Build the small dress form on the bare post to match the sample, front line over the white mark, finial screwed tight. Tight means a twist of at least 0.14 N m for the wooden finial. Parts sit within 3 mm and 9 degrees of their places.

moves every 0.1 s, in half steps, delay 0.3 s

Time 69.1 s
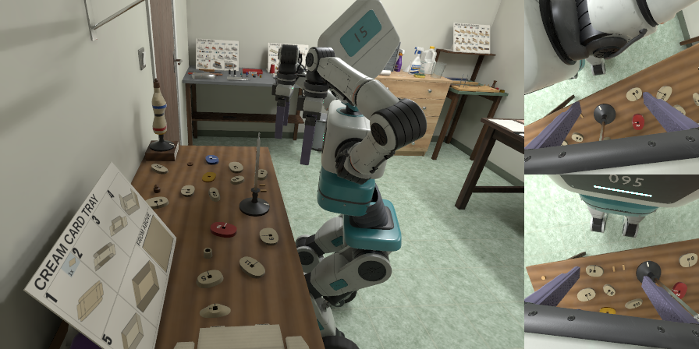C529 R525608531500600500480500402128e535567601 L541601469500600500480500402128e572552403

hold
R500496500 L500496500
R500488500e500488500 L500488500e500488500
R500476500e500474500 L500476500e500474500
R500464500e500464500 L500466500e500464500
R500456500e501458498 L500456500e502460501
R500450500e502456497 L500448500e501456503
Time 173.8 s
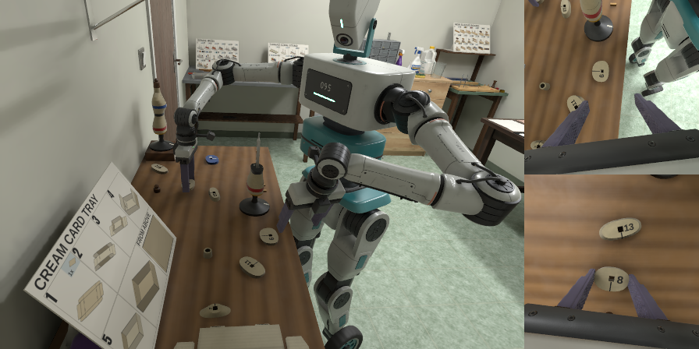C529 R442659509499600500492500400067e467567576 L534635426486592536594500535093e616579383

R535450523501554498500e508472533 Le498500499
R537452524501554498500
R541452524501554498500
R546454520501552498500
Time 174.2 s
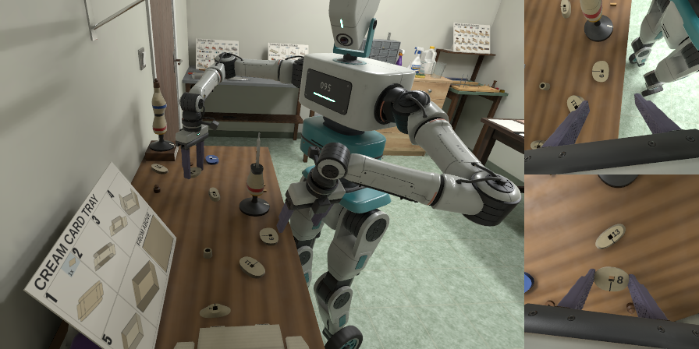C529 R446648512499600500458500409067e468562583 L534635426486592536594500535093e616579383

R547454514500550500500
R548456510500550500500
R549456508501550498500
R552458503501548498500
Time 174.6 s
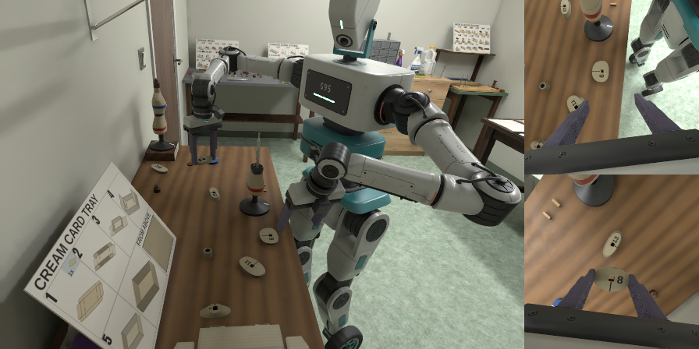C529 R456636517500600500422500438067e471557590 L534635426486592536594500535093e616579383

R552458498501546498500
R554460495501544498500
R553460492501544498500e498474487
R555462489500544500500
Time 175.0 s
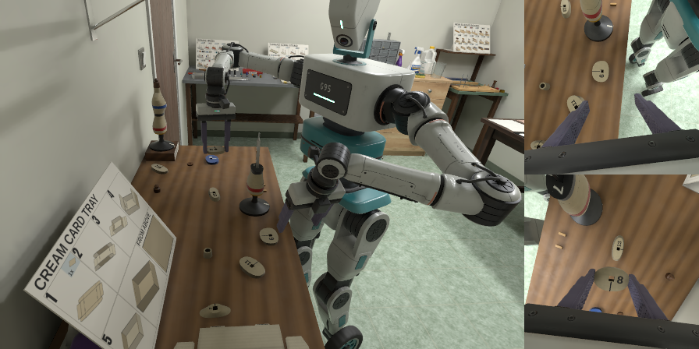C529 R466627519499600500406499466067e473554594 L534635426486592536594500535093e616579383

R558462485500542500500
R557464483501542498500
R556464480501542498500
R557464478498540499500
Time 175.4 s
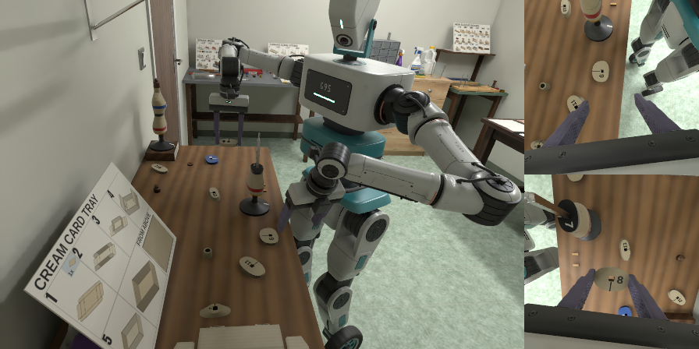C529 R479618517499600500400499504067e472549592 L534635426486592536594500535093e616579383

R558464476498540499500
R560464473501540498500e499456451
R562464469501540498500
R564464466500542500500
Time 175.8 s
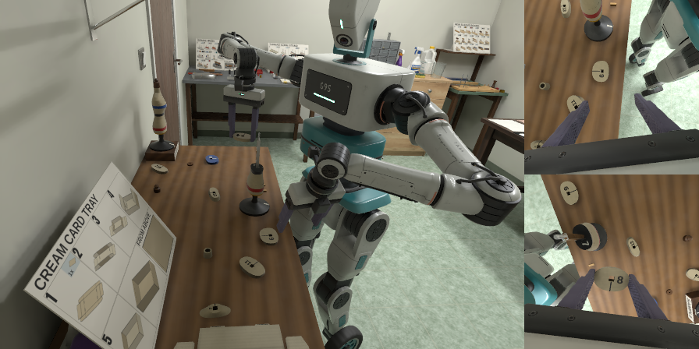C529 R492609513499600500406499534067e471543585 L534635426486592536594500535093e616579383

R565464464498542499500
R565464464499544497500
R561466464501548498500
R553470466500552500500
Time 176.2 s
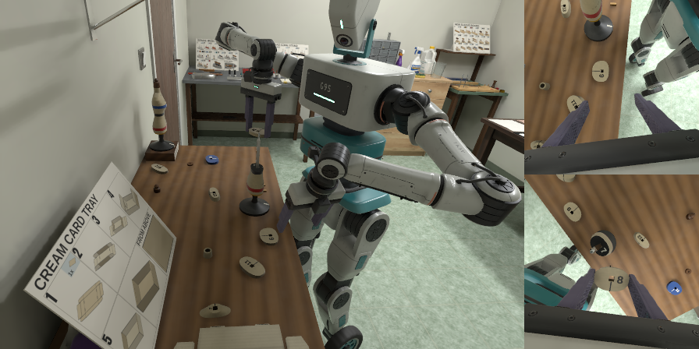C529 R505601506499600501421499561067e471533572 L534635426486592536594500535093e616579383

R543472470498552499500
R528478477498548499500
R514486485500542500500e518472490
R502494492500532500500e514480499
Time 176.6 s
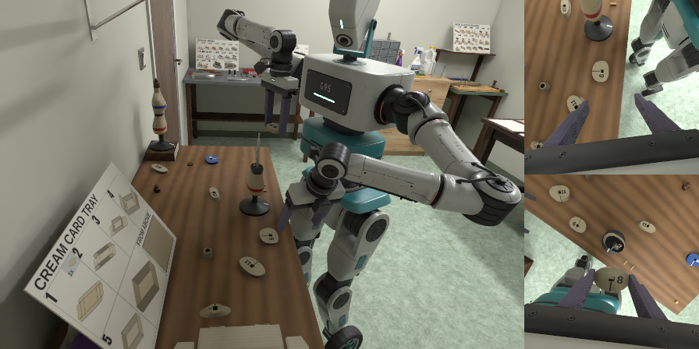C529 R518594498499600501448499585067e475523559 L534635426486592536594500535093e616579383

R498498496499522497500
R497500498498512499500
R498500499500504500500
hold
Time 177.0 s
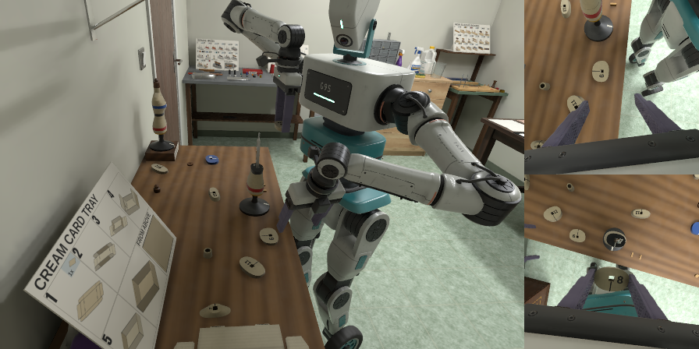C529 R522591494500600500477500597067e480516555 L534635426486592536594500535093e616579383

hold
R483500497
R465500493
R450502491
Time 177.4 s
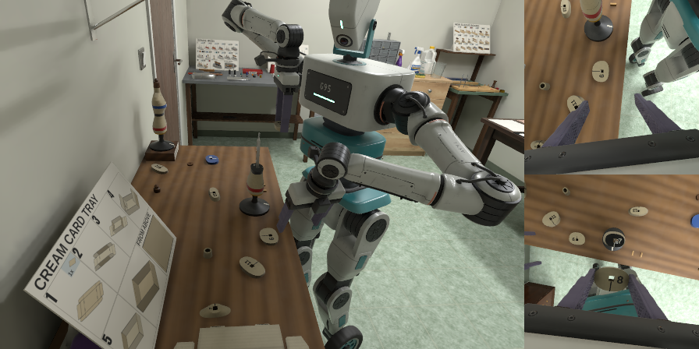C529 R522591494500600500483500598067e480516556 L534635426486592536594500535093e616579383

R442504489
R444506488
R457508491
R471510494
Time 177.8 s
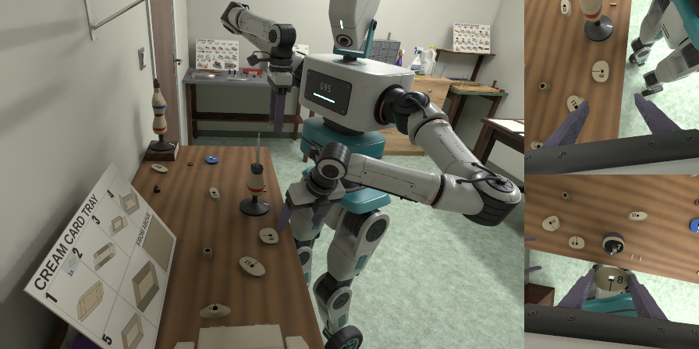C529 R517591493501600500482500598067e478519558 L534635426486592536594500535093e616579383

R483510497
R494512499
R498516499
R501524498
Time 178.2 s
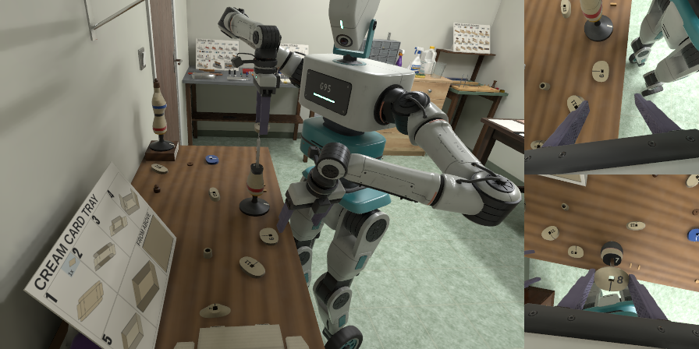C529 R505592491501600500482500598067e476522560 L534635426486592536594500535093e616579383

R501528498
R500524500
R502518501
R500514500
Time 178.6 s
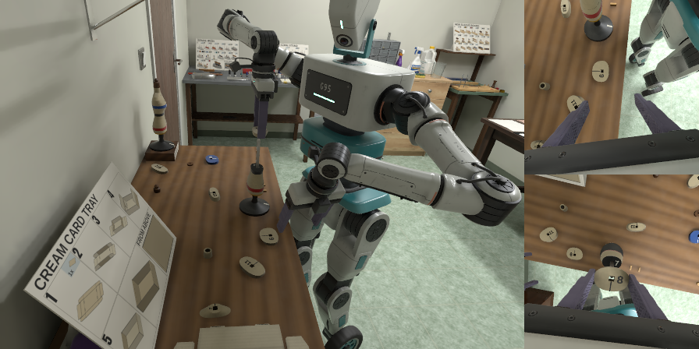C529 R505596491500600500482500598067e475524559 L534635426486592536594500535093e616579383

R500512500
hold
hold
R496504502
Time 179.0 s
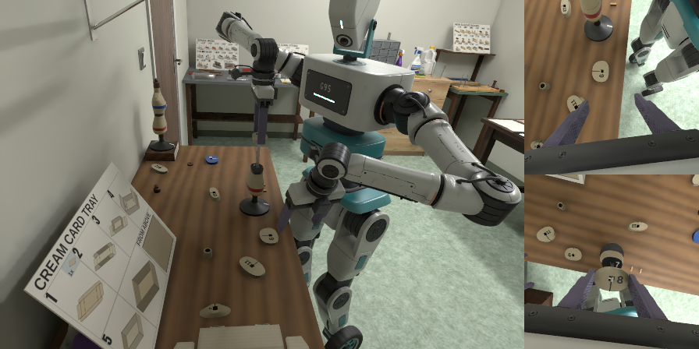C529 R505601491500600500482500598067e474526559 L534635426486592536594500535093e616579383

hold
R500504500
R506502494
R501500494
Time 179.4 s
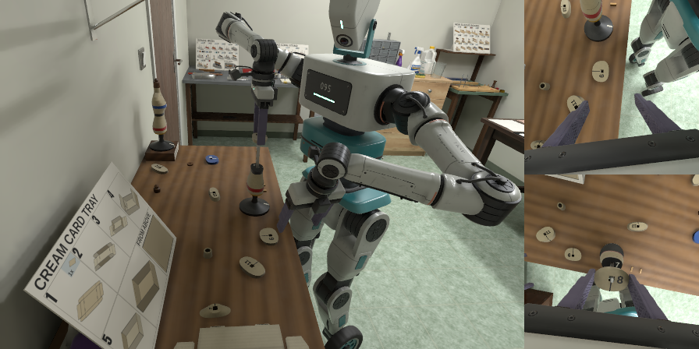C529 R505601491500600500482500598067e474526559 L534635426486592536594500535093e616579383

R496498495
R499498502
R505500508
R502500504
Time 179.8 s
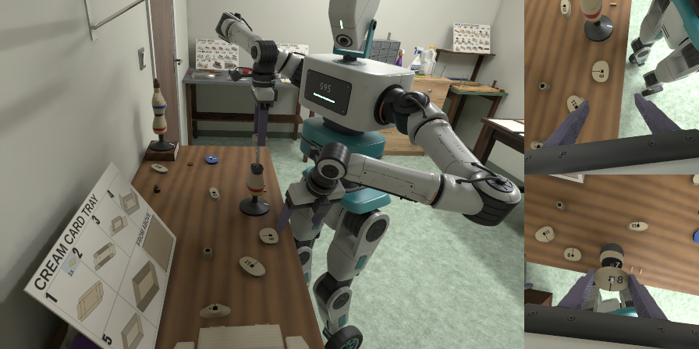C529 R505602490500600501482499598067e474526558 L534635426486592536594500535093e616579383

R498500499
R499500497
hold
hold
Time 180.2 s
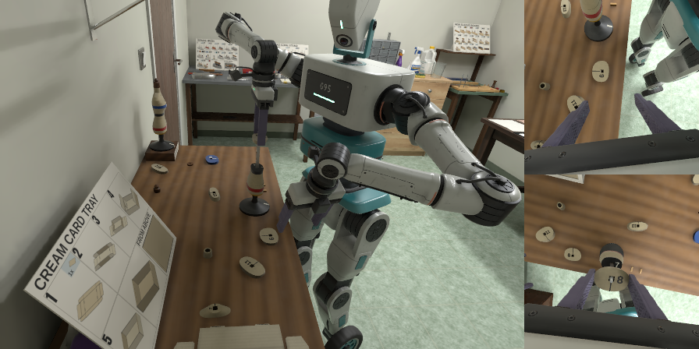C529 R505602491500600500482500598067e474526559 L534635426486592536594500535093e616579383

R500512500
R500528500
R500544500e496510491
R500554500
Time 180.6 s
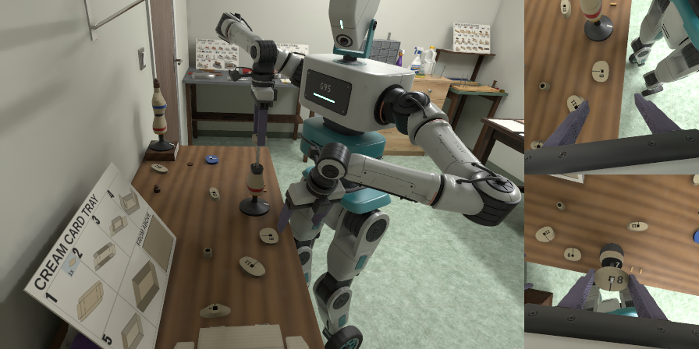C529 R505602491500600500482500598067e474526559 L534635426486592536594500535093e616579383

R500558500
R500556500
R500548500
R500538500
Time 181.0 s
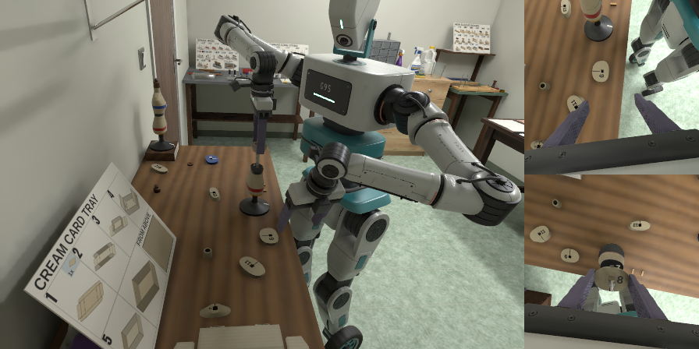C529 R505609491500600500482500598067e472529557 L534635426486592536594500535093e616579383

R500528500
R500522500
R500516500
R500512500
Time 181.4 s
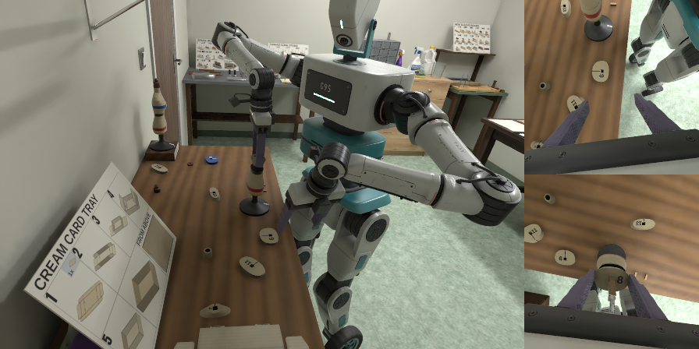C529 R505620491501600500482500598067e470534555 L534635426486592536594500535093e616579383

R500508500
R500504500500500500519
hold
hold
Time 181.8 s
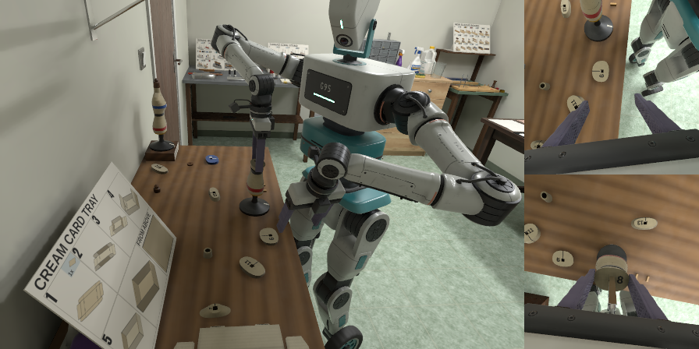C529 R505625491500600500482500598067e470536554 L534635426486592536594500535093e616579383

hold
hold
hold
hold
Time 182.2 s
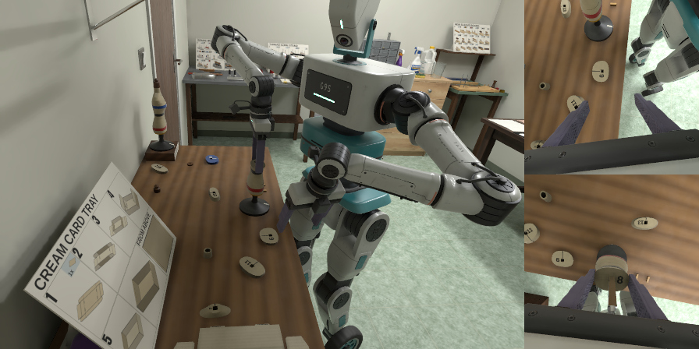C529 R505626491500600500482500598073e470536554 L534635426486592536594500535093e616579383

hold
R506472501 L501502503497514498500
R511442502 L500504504494528499500
R508420502 L497508510491540499500
R501406505500498500500 L493512517489548498500
R495398509500494500500e519456530 L486516524488552497500
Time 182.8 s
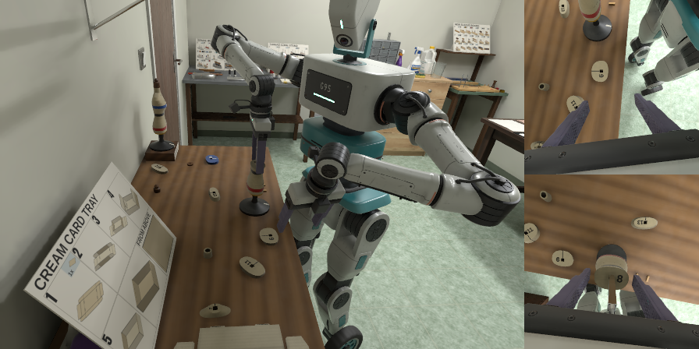C529 R505625491501600500482500598086e470535554 L534635426487592536594500534093e615579383

R490400513502490501500 L481518528487552499500
R477406523501484503500 L482520531487552502500
R461418535500478504490 L482520531489550503500
R443448550500472504500 L479520532488550505500
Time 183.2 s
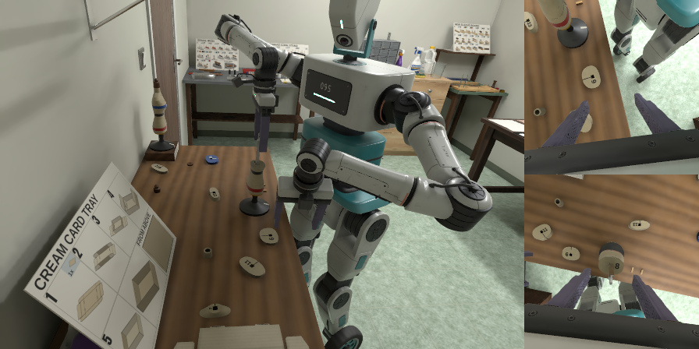C529 R506603492500600499480501598086e474526559 L533638429501595531600500498093e602584383

R429482560500464504500 L477520531488552505500
R425514565497462505500 L477522531490552506500
R429534565497462505500 L475520530490552508500
R435546566500462504500e507554583 L476520532490552508500
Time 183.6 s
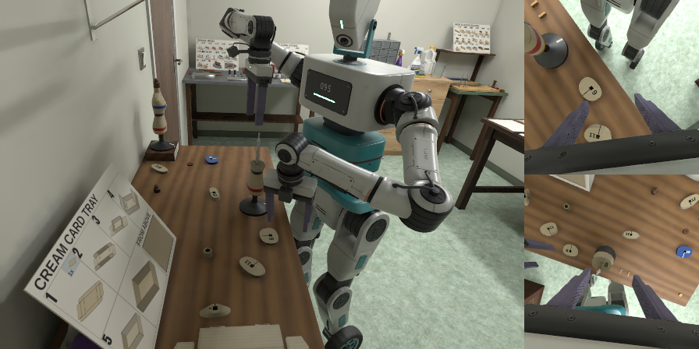C529 R498586499497600499465500594078e476524571 L529642436509598520591500459093e588588387

R441552568501464503500e515552581 L476520532492550509500
R450556568501464503500 L477522528494550510500
R457560570502464501500 L478526526494550510500
R464566569503466499500 L483530520494546510500
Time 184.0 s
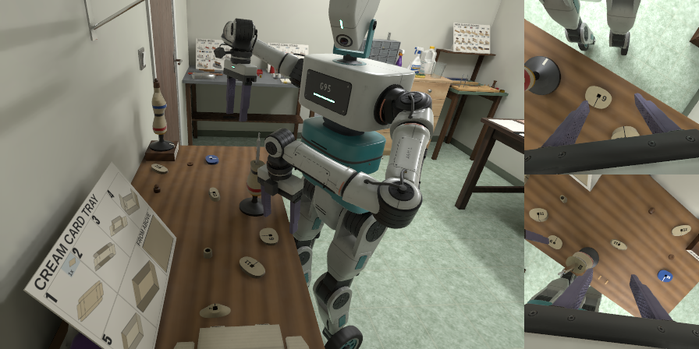C529 R484591512495600496442501582076e476536591 L524646442510599510572500430093e576590391

R470570570504466498500 L487530513497540510500
R474570571504466498500 L493528508498532508500
R477570570505466499500 L497522505499522506500
R475572569504466500500 L499512502501510503500
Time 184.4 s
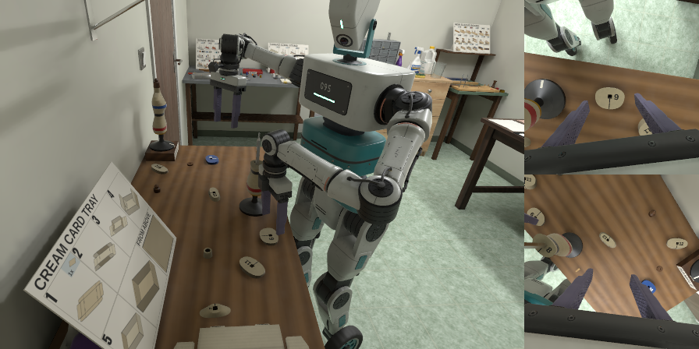C529 R474603527496600495422500563076e482548607 L519651448505600502540500408093e569591395

R473572570504466500500
R472570572503468499500 L499500497500500500500
R469566572503468499500 L500500500
R467564571502466501500 L500500500
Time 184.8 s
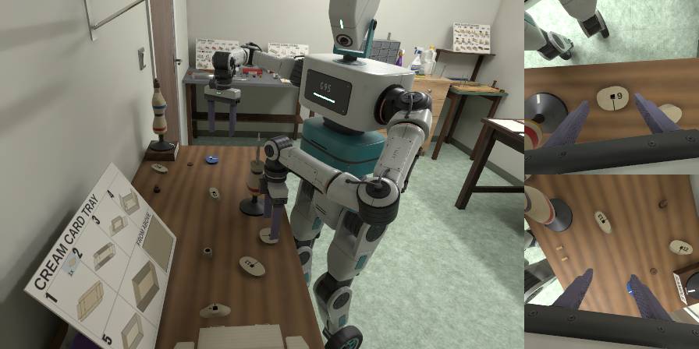C529 R468619543499600497409500541076e491557618 L518657450500600500520500402093e570592396

R468564569502466501500
R467564567502464501500
R468562562502462501500
R472558551501464503500
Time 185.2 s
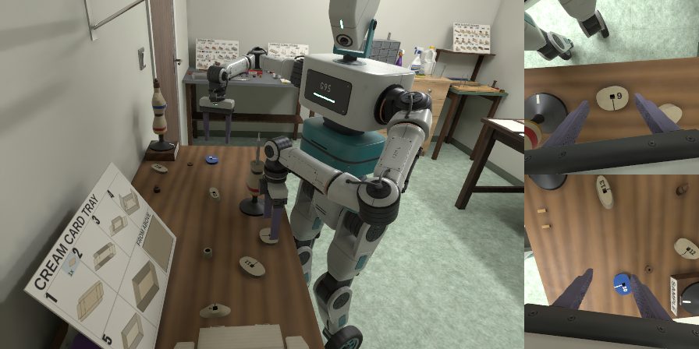C529 R462634559500600499401501517076e500562626 L518657450500600500519500402093e570592396

R480554537501466503500
R489542522502470501500
R495530509500478500500
R496514502500488500500
